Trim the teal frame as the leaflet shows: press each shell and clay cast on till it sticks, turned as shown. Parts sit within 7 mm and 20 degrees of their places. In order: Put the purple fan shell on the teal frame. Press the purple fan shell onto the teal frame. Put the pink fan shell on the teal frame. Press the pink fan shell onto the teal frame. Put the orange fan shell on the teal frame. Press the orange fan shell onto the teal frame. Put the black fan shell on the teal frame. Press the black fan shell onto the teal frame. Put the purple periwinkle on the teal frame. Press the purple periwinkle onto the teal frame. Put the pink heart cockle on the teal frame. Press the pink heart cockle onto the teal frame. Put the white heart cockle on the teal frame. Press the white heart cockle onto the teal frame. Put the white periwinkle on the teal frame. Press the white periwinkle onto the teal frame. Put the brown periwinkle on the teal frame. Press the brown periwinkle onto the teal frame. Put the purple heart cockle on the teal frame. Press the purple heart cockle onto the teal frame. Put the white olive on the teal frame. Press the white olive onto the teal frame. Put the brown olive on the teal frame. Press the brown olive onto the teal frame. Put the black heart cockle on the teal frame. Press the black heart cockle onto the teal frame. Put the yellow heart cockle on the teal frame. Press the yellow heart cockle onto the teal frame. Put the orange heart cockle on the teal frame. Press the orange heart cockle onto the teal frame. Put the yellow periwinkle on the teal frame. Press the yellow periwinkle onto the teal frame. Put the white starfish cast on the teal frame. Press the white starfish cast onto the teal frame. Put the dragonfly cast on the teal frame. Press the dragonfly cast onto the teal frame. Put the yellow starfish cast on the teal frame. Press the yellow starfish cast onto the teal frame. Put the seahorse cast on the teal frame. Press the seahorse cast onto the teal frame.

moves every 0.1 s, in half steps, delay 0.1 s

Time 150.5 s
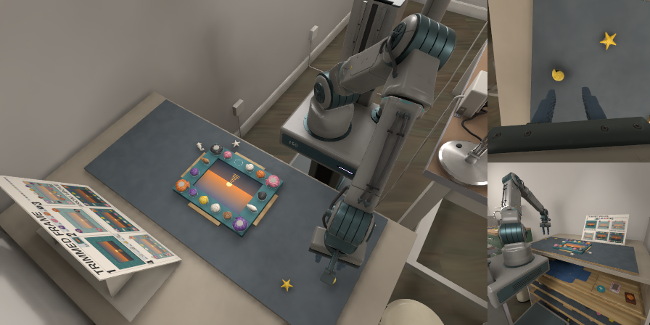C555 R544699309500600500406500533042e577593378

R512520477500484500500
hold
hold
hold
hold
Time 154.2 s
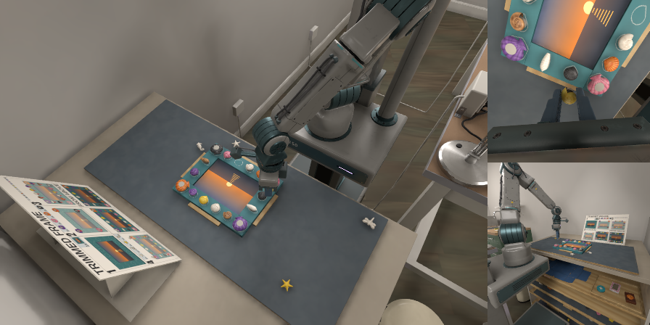C555 R507697366500600499518501598022e569582395

R436500599502572501500
R437500598500570500500
R442500591500566500500
R446500582501560498500e465514474
R458500563502546501500
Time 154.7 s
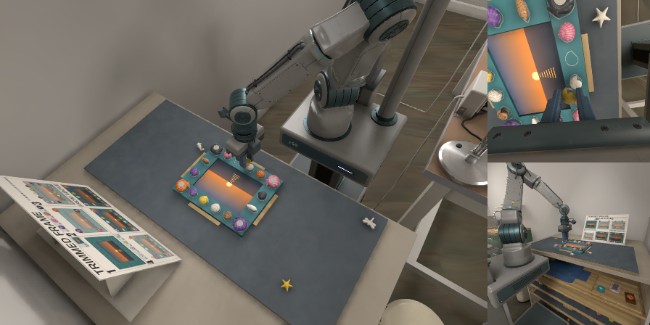C555 R492697390500600499571500570022e560583394

R468500546502534501500
R484500525502518501500
hold
hold
hold
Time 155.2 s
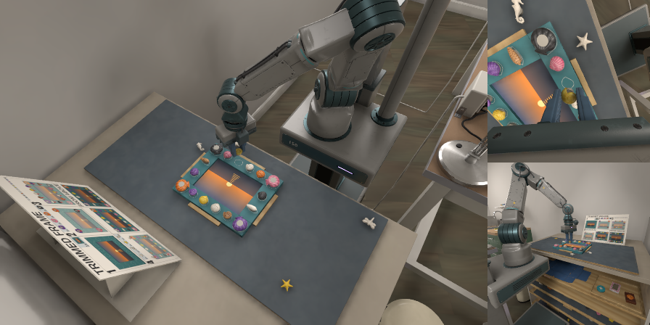C555 R486697398500600500584500554022e555585390

hold
R498524499500500500509
R497548498500498500500
R497556498
R498546499
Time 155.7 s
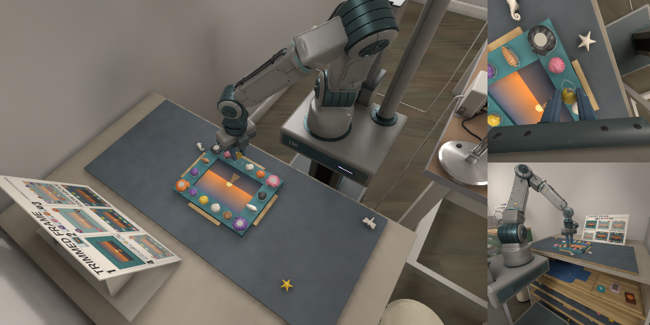C555 R486704398500600500584500555023e552587388

R500532500499500502509
R500520500
R500510500
R500508500500500500510
R500506500501500498508
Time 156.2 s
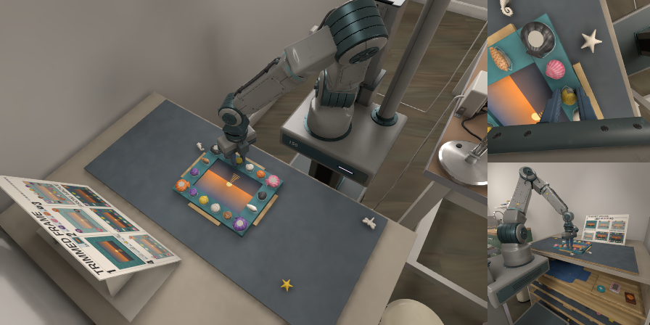C555 R486710398499600500583501555034e548589385

hold
hold
hold
hold
R500478500
R500460500
